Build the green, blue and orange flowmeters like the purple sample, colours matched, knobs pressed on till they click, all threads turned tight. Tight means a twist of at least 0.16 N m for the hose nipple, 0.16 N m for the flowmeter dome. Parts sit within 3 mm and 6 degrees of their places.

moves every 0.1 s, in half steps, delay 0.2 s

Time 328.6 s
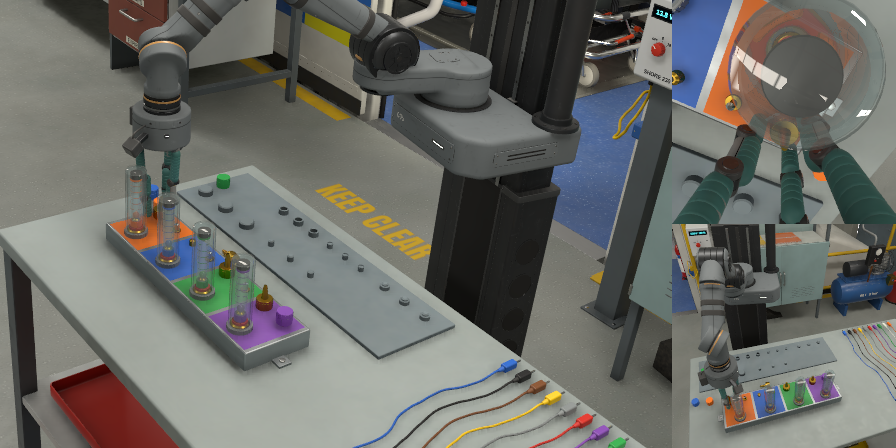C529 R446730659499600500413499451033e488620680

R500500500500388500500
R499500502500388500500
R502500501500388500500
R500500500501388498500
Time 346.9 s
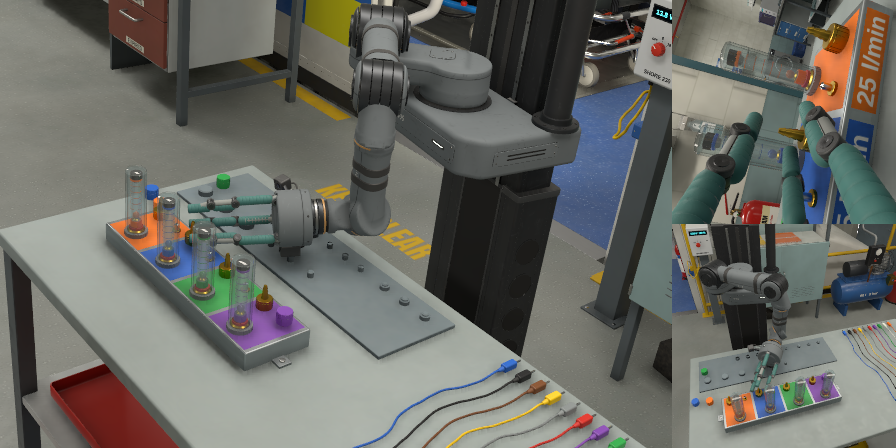C529 R465724638401508486492551586047e538660652

R501500498501500498500
R498500499502500484500
R496502500504500467500
R496504500505500453500
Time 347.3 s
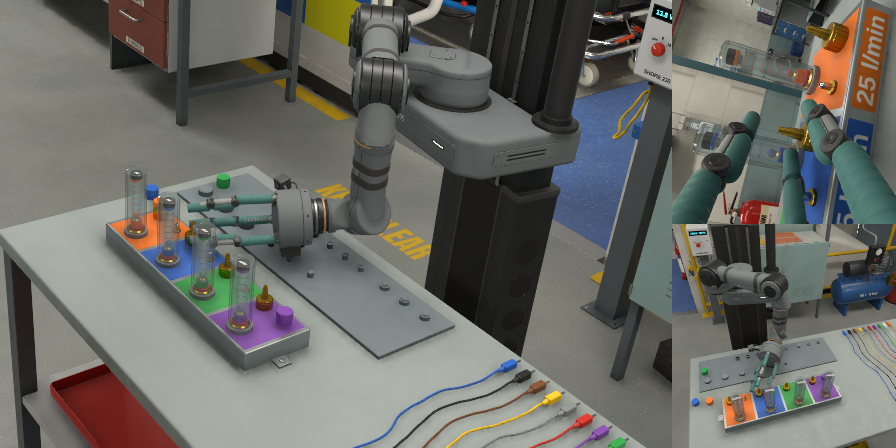C529 R465724638402513486495551586047e537656652

R496504500507500443500
R493506502508502439500
R495506502509502437500
R496508500509500437500
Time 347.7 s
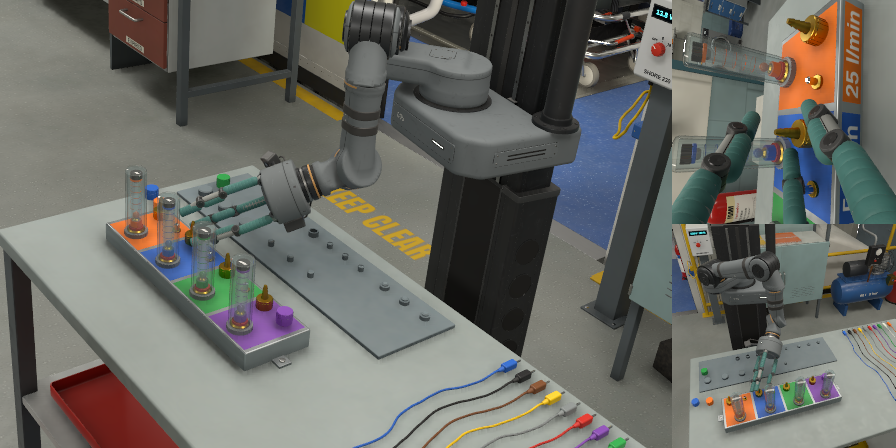C529 R463725638415551489514544589047e529631662

R498508499508498439500
R499506497504498450500
R500506494503500463500
R501506496504500467500
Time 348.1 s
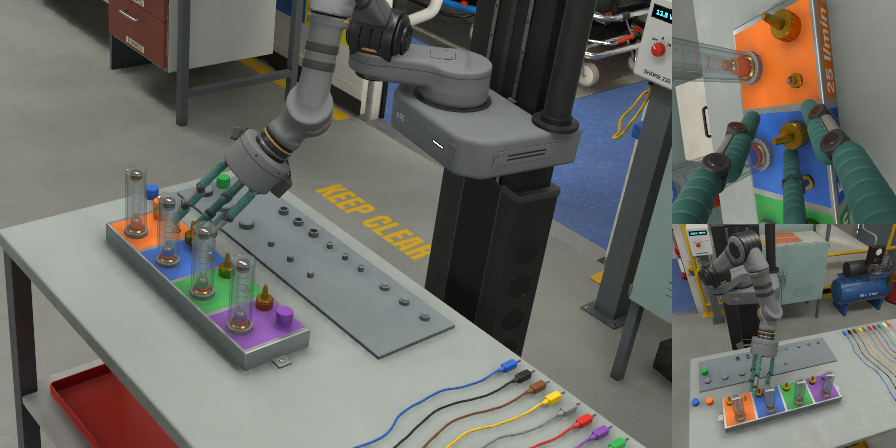C529 R463727638444582492530529591048e517615670

R501506498503500469500
R499504502504500472500e473488488
R499504504505502474500
R499502504504502474500
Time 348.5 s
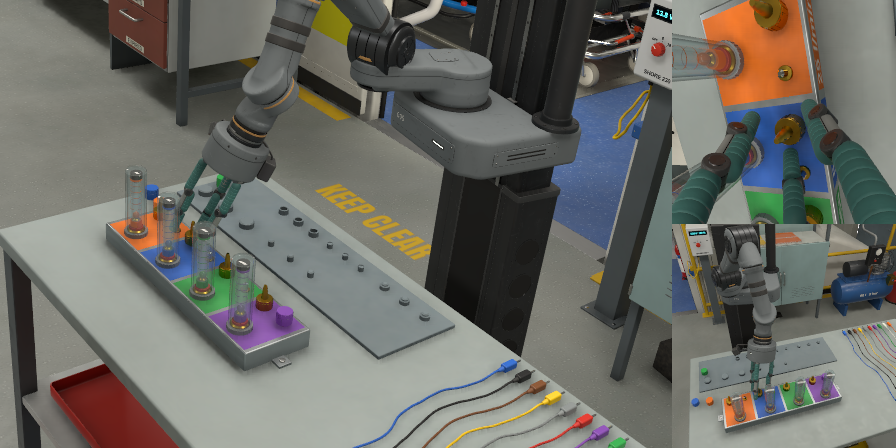C529 R463728637464593495535518592047e510610667

R499504502504500472500
R502506501504498467500
R503506499503498463500
R503504499501500470500
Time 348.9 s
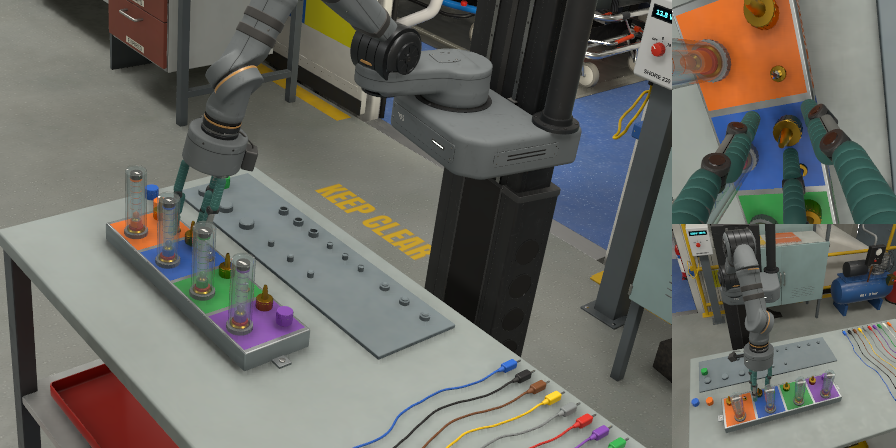C529 R462728638485599499539507592048e503613667

R503502499499500487500
hold
hold
hold
